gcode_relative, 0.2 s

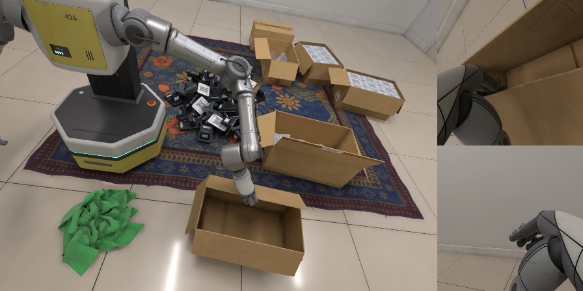R 540 -73 532, 27 71 -65, 93 -3 35, 104, tips 9 -10 133, 25 112 135, 7 113 135, -11 113 131. L 405 723 270, -43 26 -87, -84 -46 28, 104, tips 9 10 133, 25 -112 135, 6 -113 135, -11 -114 131. Camera 869 533 1071, -65 6 -75, -7 99 14

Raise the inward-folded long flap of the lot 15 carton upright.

T1 G91 G1 X0.0 Y0.1 Z0.0
T2 G91 G1 X-16.4 Y2.0 Z15.7 A-0.3 B-3.4 C-0.1 S103.7
